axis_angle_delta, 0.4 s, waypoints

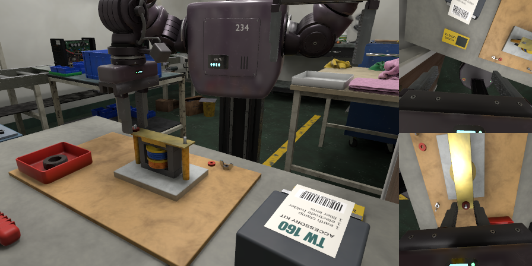R 481 -110 110, 0 0 -100, 97 -22 0, 32. L 451 210 251, 0 0 -100, 0 -100 0, 110. Base. Camera 916 186 288, -88 -32 -36, -34 94 -1

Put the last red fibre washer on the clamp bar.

right position: 0.0 0.1 1.5; gripper: 3.2
left position: 0.0 0.0 0.0; rotation: 0.33 -0.94 0.10 0.1
base: 0.0 0.0 0.0
